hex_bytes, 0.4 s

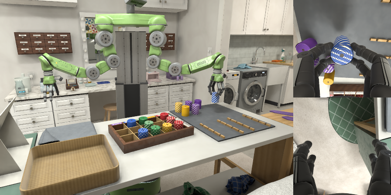R -667 357 1318, 0 100 0, 12 0 -99, 126, tips 18 -74 147, 18 74 147, -18 74 147, -18 -74 147. L 505 369 1397, 1 100 0, 45 0 -89, 35, tips 19 25 146, 18 -26 146, -18 -25 146, -18 24 146. Base. Camera 535, 0 27 96, 100 1 0

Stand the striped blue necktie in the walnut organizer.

80080080080080080000080080080080080080080080080080080080035A9177FD800800800D6E800800800800800800800800800800800800800800800
